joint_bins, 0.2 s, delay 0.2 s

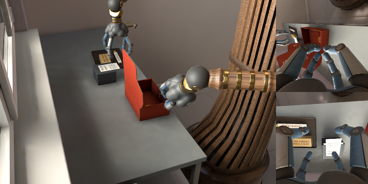R joints 64 76 -110 103 71 -74 2, 619 -358 931, 0 1 -100, 73 68 0, 119, tips 0 -69 179, 69 0 179, 0 69 179, -69 0 179. L joints 80 61 -106 108 95 -65 -22, 550 228 962, 0 -67 -74, -71 53 -47, 18, tips 0 19 179, 19 0 179, 0 -19 179, -19 0 179. Torso joints 480. Base. Camera 1021 1135 1675, -28 -78 -56, -94 33 0

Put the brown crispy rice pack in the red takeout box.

131 129 130 108 136 132 107 157 128 128 128 128 128 128 128 128 128 128 128 128 128 128 128 128 128 128 128 24 128 128 128 128 128 128 128 128 128 128 128 128 128 128 128 128
